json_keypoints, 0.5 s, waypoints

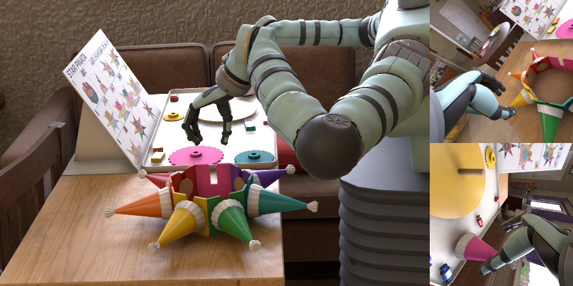R 532 -549 110, 7 -72 -70, 100 10 0, 81, tips 13 -9 104, 17 88 105, 4 88 105. L 395 278 223, 0 0 -100, -100 5 0, 36, tips 13 -15 105, 18 -64 105, 3 -64 105. Base. Camera 39 1453 716, 26 -89 -38, -96 -26 -7
{"right": {"points": [523.7, -462.8, 193.7, 481.8, -553.6, 110.4, 581.9, -543.7, 110.0], "thumb": [12.7, -8.8, 103.8], "index": [17.3, 87.8, 104.7], "middle": [3.6, 87.6, 105.2]}, "left": {"points": [394.3, 278.0, 343.3, 366.3, 279.3, 223.2, 422.7, 276.3, 223.3], "thumb": [12.8, -14.8, 104.6], "index": [18.1, -63.9, 105.0], "middle": [3.3, -63.8, 105.2]}, "base": [0.0, 0.0, 0.000]}

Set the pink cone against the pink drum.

{"right": {"points": [530.9, -514.8, 141.9, 509.0, -603.4, 58.5, 568.5, -597.6, 58.1], "thumb": [12.9, 16.1, 104.7], "index": [17.8, 65.6, 105.6], "middle": [3.7, 64.4, 105.3]}, "left": {"points": [394.3, 277.7, 343.2, 366.3, 279.1, 223.2, 422.7, 276.1, 223.3], "thumb": [12.6, -14.2, 104.6], "middle": [3.6, -63.3, 105.1]}}
